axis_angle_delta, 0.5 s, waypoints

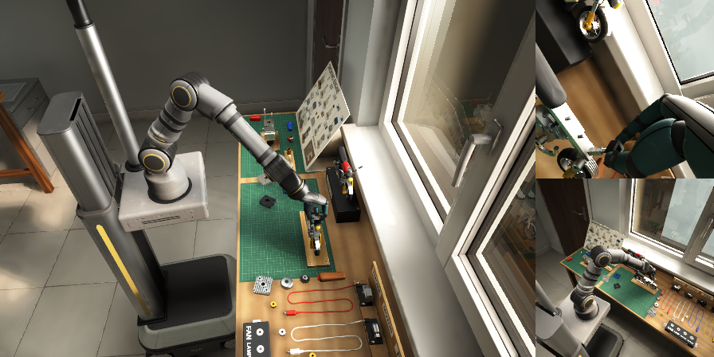R 499 -268 149, -3 -27 -96, 99 -12 0, 5, tips 13 28 105, 13 52 106, 6 37 55. Base. Camera 264 -956 998, 10 72 -68, 98 -19 -5

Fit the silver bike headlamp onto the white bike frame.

position: 0.0 0.0 -0.7; gripper: 0.0; thumb: 0.1 0.5 -0.1; index: 0.0 -0.5 -0.1; middle: 0.0 0.0 0.0
base: 0.0 0.0 0.0
